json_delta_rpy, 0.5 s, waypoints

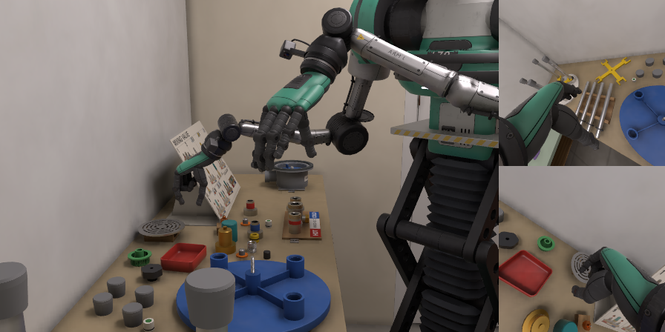R 376 -531 133, 1 -2 -100, 64 -77 2, 18, tips 15 23 125, 15 70 126, 6 43 74, -10 40 66, -21 39 59. L 495 -40 344, 0 0 -100, -100 0 0, 96, tips 15 12 123, 21 -106 124, 4 -106 125, -13 -107 122, -28 -104 102. Base. Camera 1023 515 508, -61 -76 -23, -77 63 -2

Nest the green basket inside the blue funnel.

{"right": {"position": {"x": 119.8, "y": -1.7, "z": -20.7}, "rotation": {"roll": 0.9, "pitch": 0.0, "yaw": -2.6}, "thumb": {"thumb_x": 0.1, "thumb_y": -0.2, "thumb_z": 0.0}, "index": {"index_x": -0.1, "index_y": 0.2, "index_z": 0.0}, "middle": {"middle_x": -0.1, "middle_y": 0.0, "middle_z": -0.7}, "ring": {"ring_x": -0.1, "ring_y": 0.0, "ring_z": 0.1}, "little": {"little_x": 0.3, "little_y": -0.1, "little_z": -0.1}}, "left": {"position": {"x": 0.1, "y": 0.1, "z": -0.2}}, "base": {"forward": 0.1, "left": 0.0, "turn_left": 0.0}}
